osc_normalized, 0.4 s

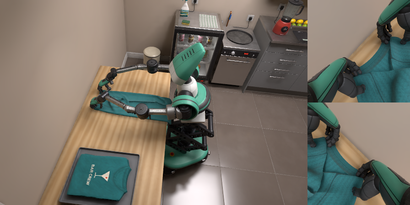R 774 -83 17, -3 5 -100, 96 27 -1, 33, tips 14 22 124, 21 70 126, 4 71 125, -12 70 121, -28 72 109. L 771 92 17, -4 -4 -100, -97 25 2, 32, tips 14 -22 125, 21 -69 126, 4 -71 125, -13 -71 122, -27 -74 109. Base. Camera 209 1143 1364, 6 -66 -75, -99 -15 5

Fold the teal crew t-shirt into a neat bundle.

[-0.031, 0.000, 0.000, 0.000, 0.000, 0.000, 0.59, 0.000, 0.021, -0.002, 0.000, -0.044, 0.001, 0.003, -0.033, 0.001, 0.000, -0.037, 0.000, 0.005, -0.038, 0.000, -0.034, -0.002, -0.001, 0.000, 0.000, 0.000, 0.64, 0.000, -0.027, 0.000, 0.000, 0.031, 0.001, 0.000, 0.035, 0.000, 0.000, 0.037, 0.000, -0.001, 0.037, 0.000, 0.000, 0.000, 0.000]
